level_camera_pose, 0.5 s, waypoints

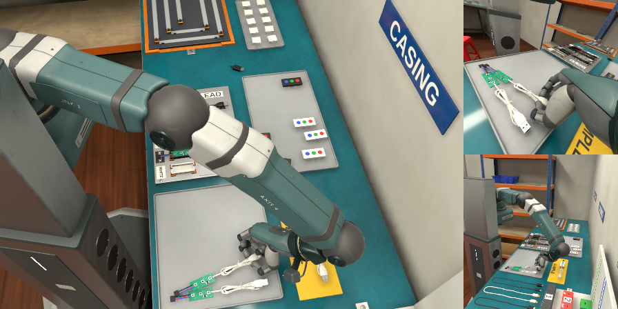R 32 846 305, -38 89 -27, -57 0 82, 3, tips 18 33 106, 19 60 108, 6 44 67. Base. Camera 846, -1 82 57, 100 1 0
R508712326462589473443500582003t500500500i500500500m500500500 B500500500

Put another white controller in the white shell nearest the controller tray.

R508707326462589474443500582000t500502499i500496499m500501497
